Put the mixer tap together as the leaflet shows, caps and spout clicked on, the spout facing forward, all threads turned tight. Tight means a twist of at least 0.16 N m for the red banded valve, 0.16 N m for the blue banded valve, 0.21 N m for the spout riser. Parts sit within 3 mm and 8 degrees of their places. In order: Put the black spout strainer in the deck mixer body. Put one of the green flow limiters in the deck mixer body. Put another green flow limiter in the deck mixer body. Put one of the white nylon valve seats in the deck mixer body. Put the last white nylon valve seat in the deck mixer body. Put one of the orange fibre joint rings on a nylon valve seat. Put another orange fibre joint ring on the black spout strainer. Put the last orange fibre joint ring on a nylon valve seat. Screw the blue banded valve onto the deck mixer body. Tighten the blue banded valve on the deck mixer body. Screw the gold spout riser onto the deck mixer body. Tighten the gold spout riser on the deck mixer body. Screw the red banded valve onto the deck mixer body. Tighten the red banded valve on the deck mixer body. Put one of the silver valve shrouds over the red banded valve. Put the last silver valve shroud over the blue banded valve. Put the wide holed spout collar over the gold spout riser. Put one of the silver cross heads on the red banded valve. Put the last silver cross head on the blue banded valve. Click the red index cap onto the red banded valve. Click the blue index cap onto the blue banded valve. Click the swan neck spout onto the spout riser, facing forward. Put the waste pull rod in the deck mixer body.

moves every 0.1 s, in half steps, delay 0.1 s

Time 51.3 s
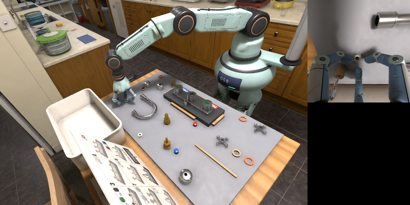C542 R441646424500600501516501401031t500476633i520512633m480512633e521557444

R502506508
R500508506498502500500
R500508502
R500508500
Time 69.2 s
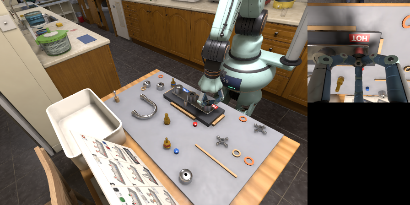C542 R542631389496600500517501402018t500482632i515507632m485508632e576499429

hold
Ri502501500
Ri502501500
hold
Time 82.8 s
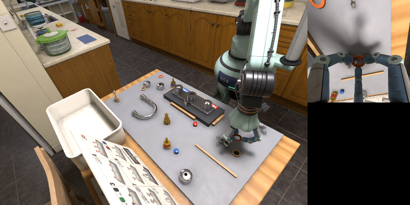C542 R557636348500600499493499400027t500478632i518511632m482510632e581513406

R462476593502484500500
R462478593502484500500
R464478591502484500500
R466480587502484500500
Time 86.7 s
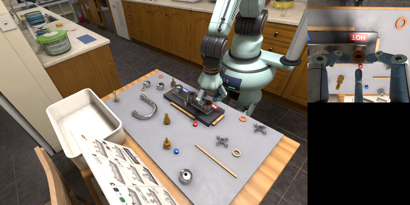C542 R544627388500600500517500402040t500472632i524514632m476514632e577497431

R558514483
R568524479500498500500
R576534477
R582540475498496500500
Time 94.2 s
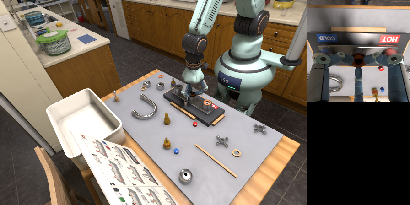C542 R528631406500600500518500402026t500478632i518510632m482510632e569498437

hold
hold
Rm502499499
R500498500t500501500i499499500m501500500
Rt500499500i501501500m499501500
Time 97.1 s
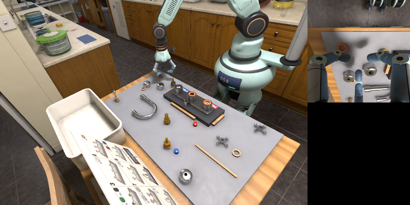C542 R495636472501600499516499401043t500470632i526515632m474515632e547507467

R479540538
R488538522
R494532512
R498520504
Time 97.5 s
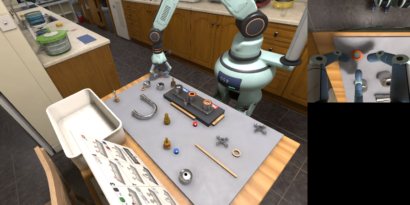C542 R491645479501600500516499401043t500470632i526515632m474515632e541513471

hold
hold
hold
R500502502500502500500
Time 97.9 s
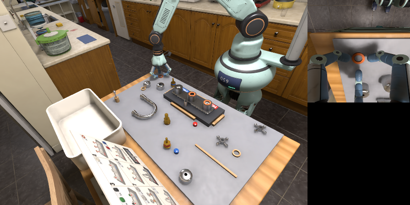C542 R491646479501600500516500401043t500470632i526515632m474515632e541513471

R502504504
R504506504500502502500
R502508502
R500506500
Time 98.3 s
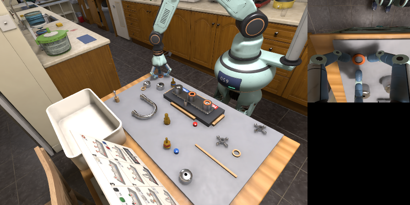C542 R491647480500600500515500401043t500470632i526515632m474515632e540514471

R500506500
R500506500
R500506500
R500504500
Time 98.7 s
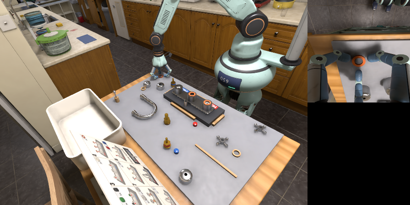C542 R491649480500600500515500401043t500470632i526515632m474515632e540514471

R500504500
R500506500
R500506500
R500500500i500500501
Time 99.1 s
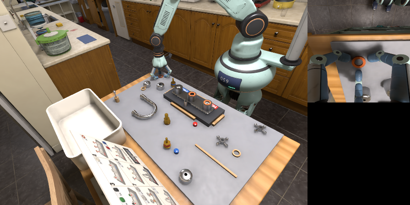C542 R491649480500600500515500401044t500470632i526515632m474515632e539515471

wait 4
Ri501501501
Rt500506500i496498500m504498500
hold
Rt500505500m504498500
Rt500503500i496498500m504498500
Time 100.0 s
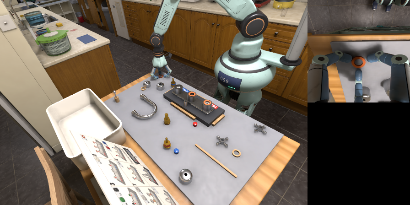C542 R491649480500600500515500401035t500476632i522513632m477513632e539515471

Ri496498500m504498500
Rt500502500i496498500m504498500
Rt500503500i496498500m504498500
R500502500t500501500i501500500m499500500
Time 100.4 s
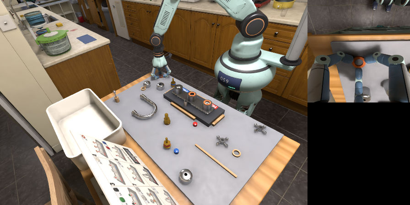C542 R491649480500600500515500401028t500478633i519511633m481511633e539515471

Rt500500499i498498499m502499499
Rt500502498i495497497m505497497
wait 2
R500490500
R502476498
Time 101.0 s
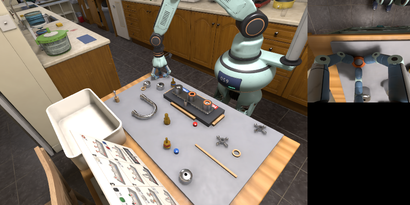C542 R491649480500600500515500401027t500478632i518510632m482510632e540514471

R504462490t500503499m505498498
R508454478i495497498
R517454460
R525454442500498498500
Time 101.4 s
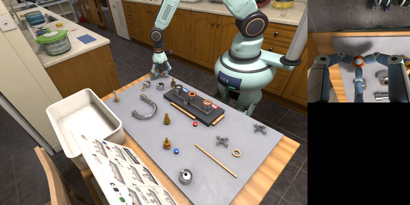C542 R493639475499600500515500401027t500478632i519510632m482511632e546508468

R531462427
R533470417
R536476413
R538480411
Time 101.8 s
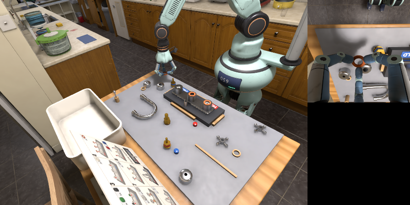C542 R500632457500600500516500401027t500478632i519510632m482511632e555501459

R538482413498498500500
R538484413
R533486421i494498497m504496498
R529490426
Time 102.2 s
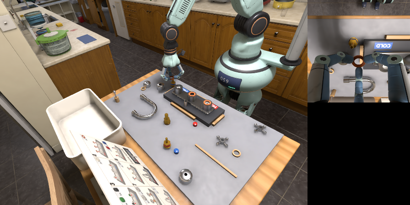C542 R508628438499600500516500401027t500478632i519510632m482511632e562498451

R527492436
R523496446500498498500
R517502458
R513506468
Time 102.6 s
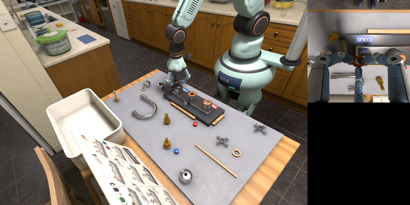C542 R513628426500600501517501401027t500478632i518510632m482510633e564498446

R506504482498500500500
hold
hold
hold
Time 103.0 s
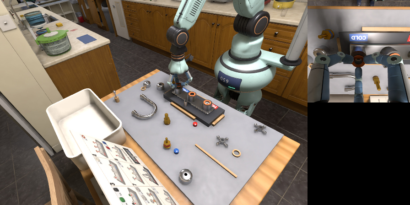C542 R514628424500600500517500401027t500478632i518510632m482510633e564498445

R500502500
R502506500
R502508500
R500508500
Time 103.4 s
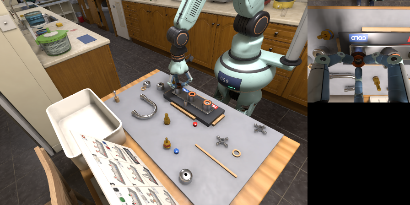C542 R514629424500600500517500401027t500478632i518510632m482510633e564498445

R500506500
R500506500
hold
R500504500
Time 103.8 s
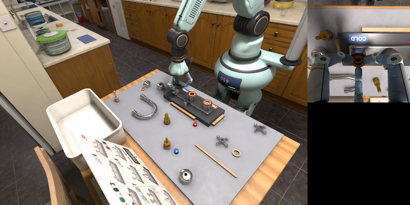C542 R514630424500600500517500401027t500478632i518510632m482510633e563499445

R500504500
R500504500
R500504500
hold
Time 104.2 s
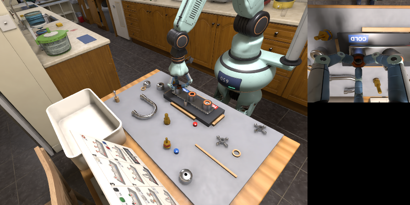C542 R514631423500600500517500401027t500478632i518510632m482510633e562499444

hold
R500498502i496498498m504497498
Rt500501499i499499499m501499499
R500498500t500499500i501501500m499501500
R500496500t500496500i503502500m497502500
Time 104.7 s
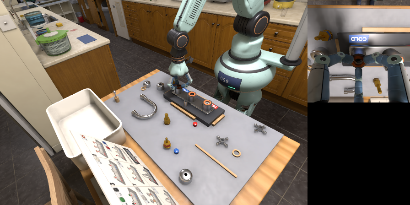C542 R514631424500600500517500401027t500478632i518510632m482510633e563499445

R500484500t500494500i505503500m495503500
R500476500i505503500m495503500
R500482500t500498500
hold
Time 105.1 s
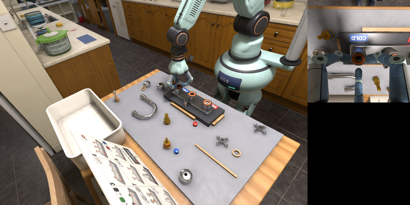C542 R514627424500600500517500401039t500472632i523513632m476513633e565498446

hold
hold
R496496516500496500500t500499500i501501500m499501500
R493492534500492500500
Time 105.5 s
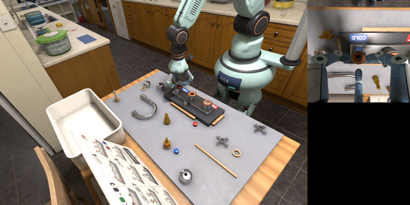C542 R514627424500600500517500402040t500472632i524514632m476514633e565497446

R489496550500488500500
R487504560500486500500
R485510566500484500500
R485512564500482500500
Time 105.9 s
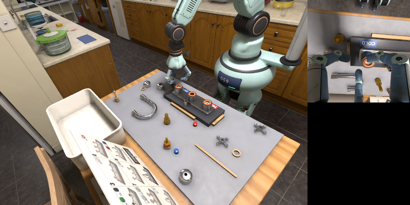C542 R512627436500600499527499404042t500471632i525515632m475514633e564497452

R487514558502484500500
R491514548502488500500
R493516536502492500500
R496516524502494500500
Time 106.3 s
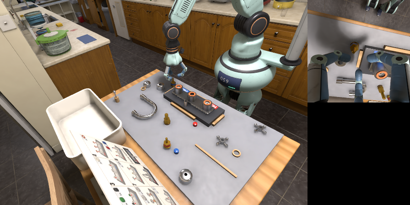C542 R509630448501600500537499407042t500471632i525515632m475514633e560498456

R498510512
hold
R500500500500500502500
hold
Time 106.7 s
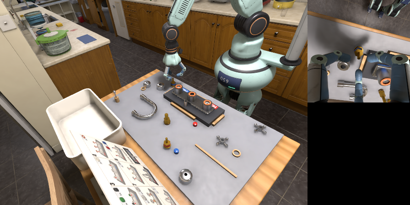C542 R509632450501600500539500408042t500471632i525515632m475514633e559499456

hold
R502520500500508500500
R502540502500514500500
R502548502500514500500
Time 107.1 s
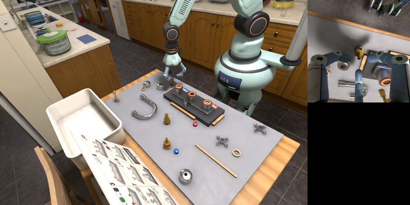C542 R509635450500600500536500407042t500471632i525515632m475514633e556501455

R502548502500510500500
R500540500500506500500
R500528500
R500516500
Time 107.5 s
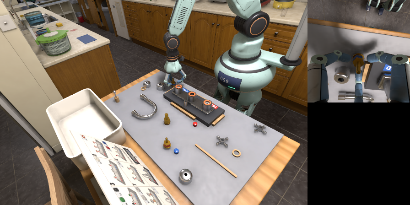C542 R509644450500600500529500404042t500471632i525515632m475514633e550506454

hold
hold
hold
Rt500506500i496497500m505497500
hold
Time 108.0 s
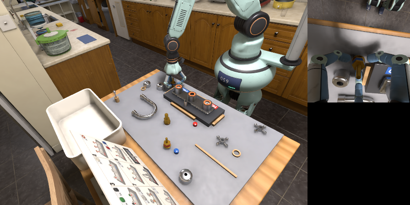C542 R509646450500600500530500404040t500473632i524514632m476514633e550506454

Ri496497500
Rt500503500i496498500m505497500
Ri496498500m505497500
Rt500503500i496498500m505497500
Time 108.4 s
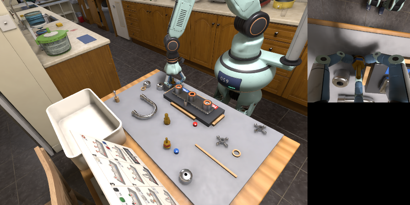C542 R509646450500600500530500404026t500478632i518510632m483510633e550506454

Rt500503500i496498500m502499500
Rt500504500i496498500m499500500
Rt500501499i497498498m504498497
Rt500505496i491495494m512493493
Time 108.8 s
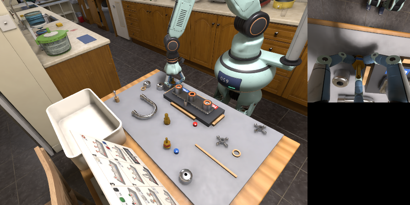C542 R509646450500600500530500404022t500480633i516509633m483509633e550506454

Rt500507494i488493491m515492490
Rm513493491
R500492500m512493492
R500478500t500507496m511492492
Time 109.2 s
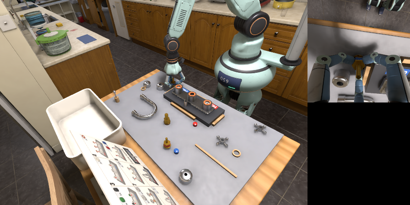C542 R509645450500600500530500404020t500481631i516508632m486509632e550506454

R502464496i488496492
R502450490500504500500
R504442476500506500500t500508495i486495491m512491491
R509440456500508500500t500510494i484494490m514490489
